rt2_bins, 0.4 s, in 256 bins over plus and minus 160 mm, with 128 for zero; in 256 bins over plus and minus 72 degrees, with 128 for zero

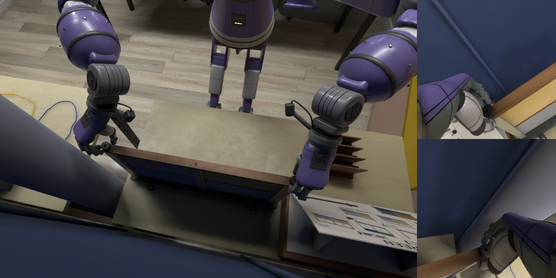R 607 -293 1066, 0 -1 -100, 69 -72 0, 27, tips 15 26 124, 24 68 125, 5 68 125, -10 42 58. L 609 228 1065, -1 0 -100, -100 1 1, 28, tips 15 -25 124, 24 -68 125, 6 -68 125, -11 -42 58. Base. Camera 799 63 1657, -40 -12 -91, -20 98 -4

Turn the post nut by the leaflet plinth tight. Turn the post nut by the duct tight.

0 128 128 128 128 127 199 181 128 128 128 128 128 128 129 129 128 128 127 132 129 128 128 128 128 204 181 128 128 128 128 127 128 128 128 128 129 129 131 128 128 128
